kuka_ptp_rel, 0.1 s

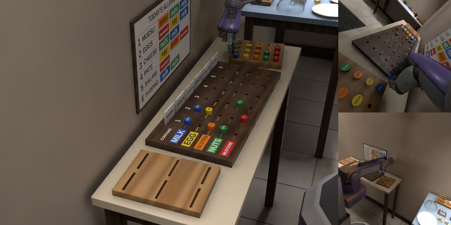R joints 2 82 129 34 -87 -100, 630 74 75, 0 -5 -100, -8 99 -5, 14, tips 15 32 122, 23 61 122, 7 61 123, -8 29 65, -16 31 56. Torso joints 687. Base. Camera 277 1533 742, 32 -78 -54, -93 -37 -2

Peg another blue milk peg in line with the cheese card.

PTP_REL {A1 -2.36, A2 0.14, A3 -0.4, A4 -0.66, A5 1.60, A6 2.82}
GRIP(0.0)
